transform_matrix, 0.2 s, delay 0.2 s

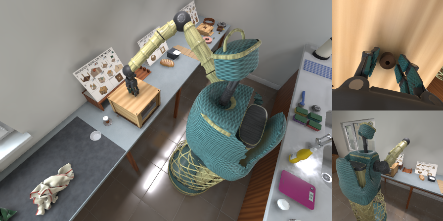R 721 -26 250, -1 -1 -100, -100 3 1, 52. Base. Camera 65 565 1237, 28 -48 -83, -85 -52 2
matrix: -0.032 -0.999 -0.007 0.721 -0.999 0.032 -0.010 -0.026 0.010 0.006 -1.000 0.250; gripper: 0.052
base: 0.000 0.000 0.000

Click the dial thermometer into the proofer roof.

matrix: -0.032 -0.999 -0.008 0.731 -0.999 0.032 -0.011 -0.004 0.011 0.007 -1.000 0.291; gripper: 0.059
